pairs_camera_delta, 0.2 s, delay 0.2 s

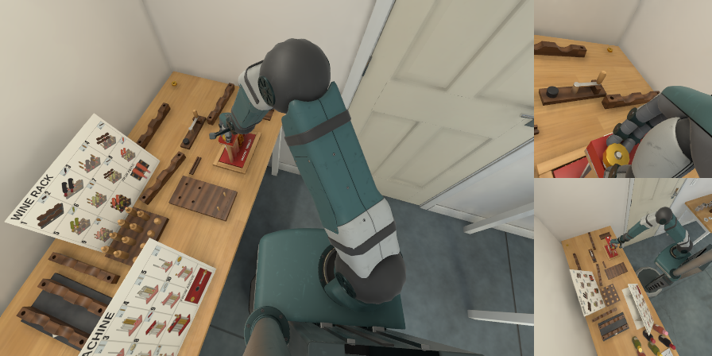R -155 -156 895, -19 49 85, -29 -86 42, 17, tips 10 29 123, 24 59 126, 7 62 125. Base. Head 4 64. Camera 929, 0 -44 -90

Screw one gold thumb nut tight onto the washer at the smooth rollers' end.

position x=+1 y=+2 z=+1 rotation rx=-0.4 ry=+0.0 rz=+0.9 grip=-1 thumb thumb_x=+1 thumb_y=-1 thumb_z=+0 index index_x=+1 index_y=+1 index_z=+0 middle middle_x=+0 middle_y=+0 middle_z=+0 | base forward=+0 left=+0 turn_left=+0.0 | head pan=-0.1 tilt=+0.0
